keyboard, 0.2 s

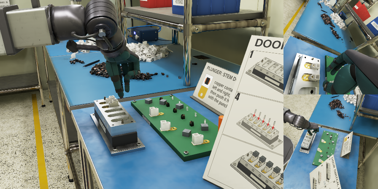R -62 267 788, 12 99 -1, 17 -1 99, 23, tips 15 28 122, 23 66 123, 6 67 123, -8 31 77, -18 31 69. Base. Camera 368, -1 34 94, 100 4 0

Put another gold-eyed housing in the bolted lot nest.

> d11 f2 w4 e19 little 0 0 1
